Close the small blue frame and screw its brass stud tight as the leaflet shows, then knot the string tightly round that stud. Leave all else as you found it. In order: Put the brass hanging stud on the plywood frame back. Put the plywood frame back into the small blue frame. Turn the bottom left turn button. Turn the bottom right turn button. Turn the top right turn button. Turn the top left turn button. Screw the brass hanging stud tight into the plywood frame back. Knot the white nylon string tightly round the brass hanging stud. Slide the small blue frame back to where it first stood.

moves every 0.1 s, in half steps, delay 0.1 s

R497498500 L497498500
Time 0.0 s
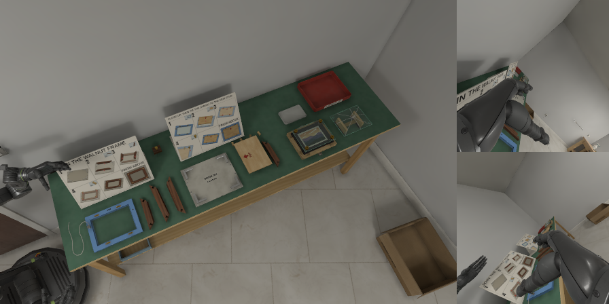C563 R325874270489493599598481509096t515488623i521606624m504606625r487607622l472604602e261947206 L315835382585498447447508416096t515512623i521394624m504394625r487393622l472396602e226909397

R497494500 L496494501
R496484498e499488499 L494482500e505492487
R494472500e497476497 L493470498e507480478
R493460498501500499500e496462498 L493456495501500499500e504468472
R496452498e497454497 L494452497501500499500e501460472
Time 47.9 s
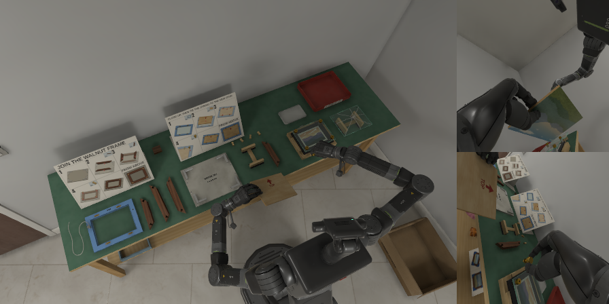C563 R614872435484593534408473530004t515533624i516558626m506545563r490543556l478542551e714828373 L542875382589519542483598491000t516467623i521451625m507453624r488454621l473452609e500891288

B519571501
Lm498511493 B519573501
B519574500
B519574500
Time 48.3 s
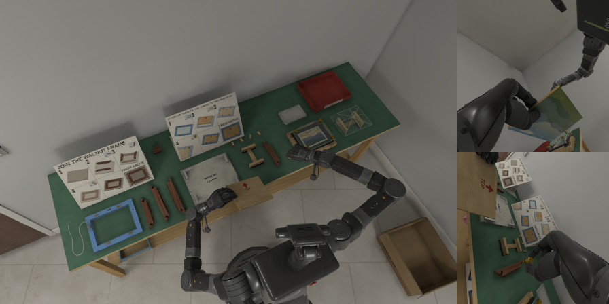C563 R582872430484593534408473530004t515533624i516558626m506545563r490543556l478542551e682828368 L510875376589519542483598491000t516467623i521451625m506453624r488454621l473452609e468891282

Lm500510494 B520574501
B520575501
Lm501508495 B520575501
Lm502506496 B520574501
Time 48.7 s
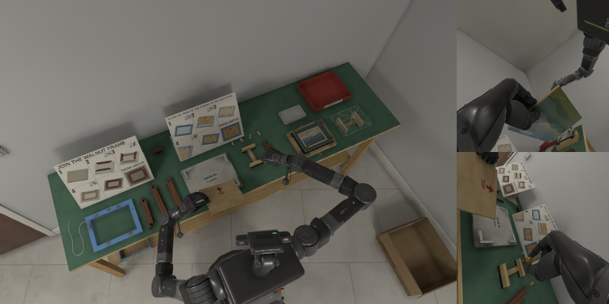C563 R545872423484593534408473530004t515533624i516558626m506545563r490543556l478542551e642828360 L473875369588519542483598491000t516467623i521451625m504453624r488454621l473452609e428891274

Lm501508495 B519573501
Lm500510494 B519572501
Lm502507496 B519571501
B518570500
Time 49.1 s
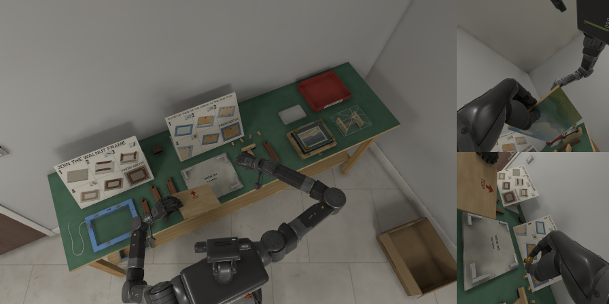C563 R517872418484593534408473530004t515533624i516558626m506545563r490543556l478542551e618828356 L445875364588519543483598491000t516467623i521451625m503453624r488454621l473452609e404891269

Lm501508495 B518569500
Lm500509494 B518567501
B517566501
B516563501
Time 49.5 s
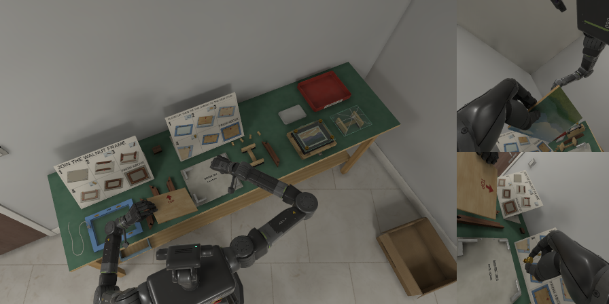C563 R487872412484593534408473529004t515533624i516558626m506545563r490543556l478542551e587828351 L415875358588519543483598491000t516467623i521451625m506453624r488454621l473452609e374891263

Li498518492m498511493 B516560500
B516559500
B515556501
Lm500509495 B514554501
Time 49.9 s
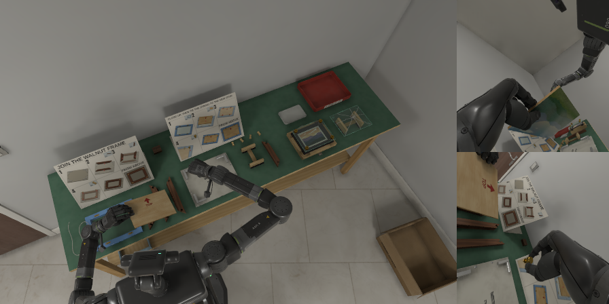C563 R461872407484593534408473529004t515533624i516558626m506545563r490543556l478542551e561828346 L389875353588519543483598491000t516467623i521451625m505453623r488454621l473452609e347891258

B513549501
B512546500
Lm501507496 B511543500
B511540500
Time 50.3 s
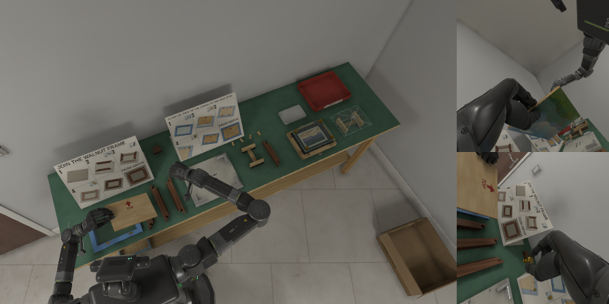C563 R439872403484593534408473529004t515533624i516558626m506545563r490543556l478542551e538828342 L367875349588519543483598491000t515467623i521451625m503453624r488454621l473452609e325891254

B510536501
B508533501
B507529500
B507525500
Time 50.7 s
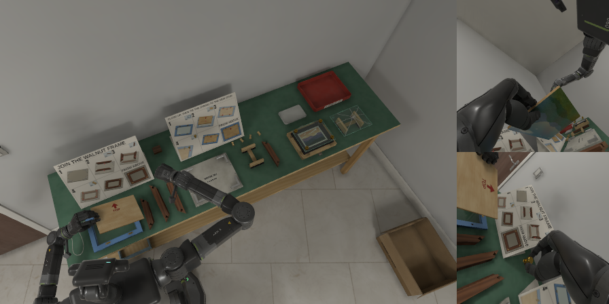C563 R423872400484593534408473529004t515533624i516558626m506545563r490543556l478542551e522828339 L351875346588519543483598491000t515467623i521451625m502453624r488454621l473452609e309891250

B506521500
B504517500
B503513500
Lt499471488i498517492r500502499 B502509500
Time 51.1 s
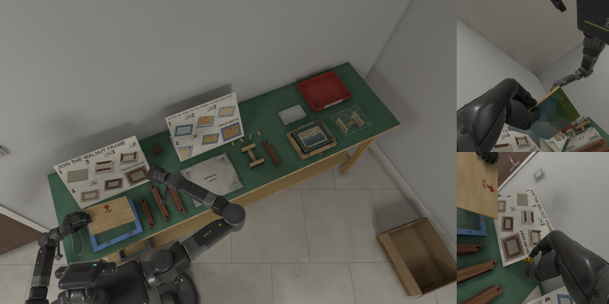C563 R415872398484593534408473529004t515533624i516558626m506545563r490543556l478542551e512828337 L343875344588519543483598491000t515467623i521451625m502453624r488454621l473452609e299891249

hold
hold
hold
hold
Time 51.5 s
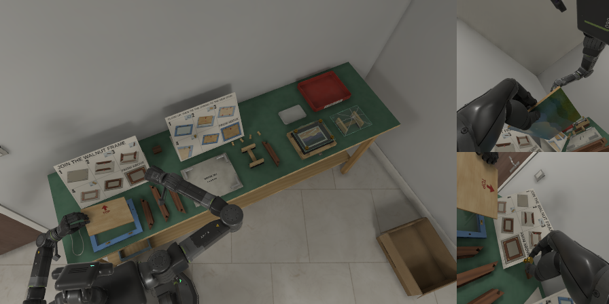C563 R413872398484593534408473529004t515533624i516558626m506545563r490543556l478542551e510828336 L341875344588519543483598491000t515467624i521451625m502453624r488454621l473452609e297891248

hold
hold
R493504493500496497500 L494506497500500500500
R489514488500490494500 L494516497500500503500
